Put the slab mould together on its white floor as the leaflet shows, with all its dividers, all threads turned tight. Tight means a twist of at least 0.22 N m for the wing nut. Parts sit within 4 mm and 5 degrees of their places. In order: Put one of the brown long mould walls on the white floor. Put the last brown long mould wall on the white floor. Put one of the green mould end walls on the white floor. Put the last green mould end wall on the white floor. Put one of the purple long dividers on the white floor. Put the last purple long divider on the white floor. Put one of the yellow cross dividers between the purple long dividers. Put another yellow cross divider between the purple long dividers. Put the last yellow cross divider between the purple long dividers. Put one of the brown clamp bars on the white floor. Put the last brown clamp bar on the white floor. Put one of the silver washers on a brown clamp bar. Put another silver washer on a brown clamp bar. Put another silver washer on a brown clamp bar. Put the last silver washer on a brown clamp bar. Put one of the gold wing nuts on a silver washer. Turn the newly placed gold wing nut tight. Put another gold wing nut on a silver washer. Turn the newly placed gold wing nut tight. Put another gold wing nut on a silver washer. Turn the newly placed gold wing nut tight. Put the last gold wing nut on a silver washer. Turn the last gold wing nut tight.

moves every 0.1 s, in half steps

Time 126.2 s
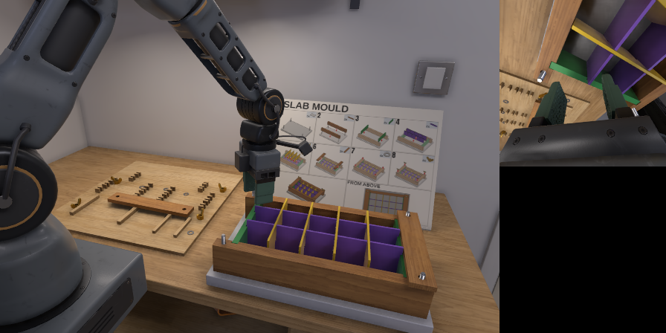C523 R502588411499600500534500406052e457482370

R400500550501536501500
R403500551501536501500
R400502550500536503500
R403502551500534503500
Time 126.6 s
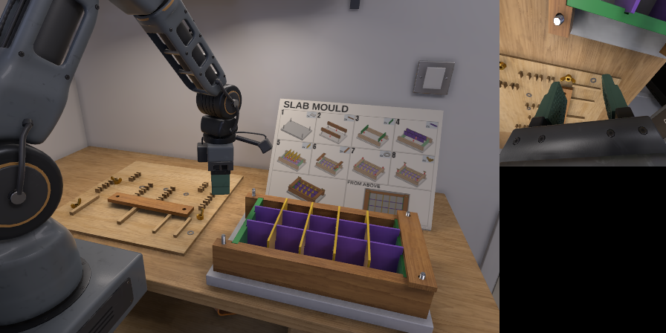C523 R480588422498600500509500400052e447479373

R400502550501536501500
R403502551500536500500
R400502550500536500500
R404502549501534501500
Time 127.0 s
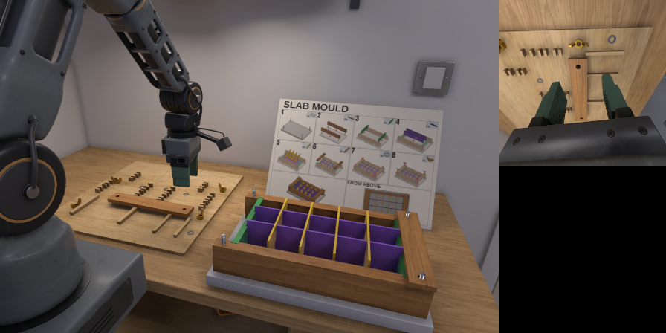C523 R462589431499600500486500401052e439479377

R413508544501532501500
R443526530501522501500
R474542516
R494532505500502503500
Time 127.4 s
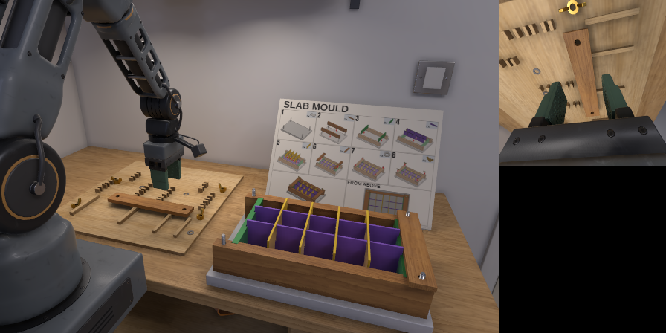C523 R449595437498600501470500404052e435481382

hold
hold
hold
R503516500
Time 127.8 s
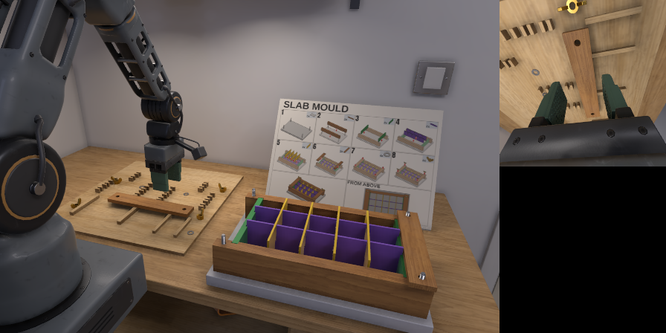C523 R449595437497600501470500404052e435482384

R501532501
R500544500
R500548500
R500548500
